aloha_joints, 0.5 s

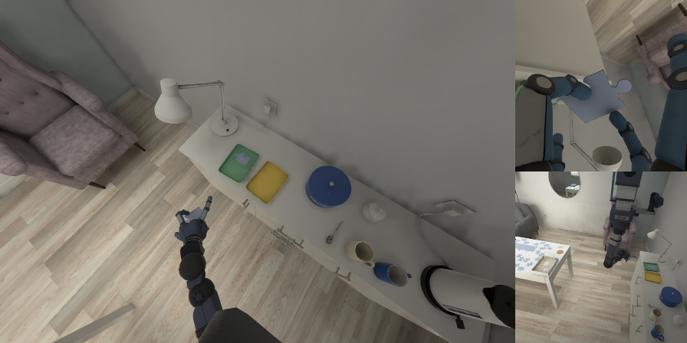R joints -60 -23 118 0 -48 -25, 171 301 197, 35 63 -69, -5 75 65, 39, tips 0 -27 133, 102 0 138, 0 28 133, -102 0 138. Torso joints 533. Base. Camera 247 31 926, 30 20 -93, 56 -83 0
[-1.053, -0.408, 2.055, -0.004, -0.844, -0.431, 0.26, 0.000, -0.027, 0.133, 0.102, 0.000, 0.138, 0.000, 0.028, 0.133, -0.102, 0.000, 0.138, 0.533, 0.000, 0.000, 0.000]

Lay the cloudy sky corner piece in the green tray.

[-1.055, -0.408, 2.055, -0.002, -0.845, -0.430, 0.16, 0.000, -0.025, 0.131, 0.103, 0.000, 0.137, 0.000, 0.023, 0.131, -0.102, 0.000, 0.138, 0.533, 0.099, 0.035, 0.004]
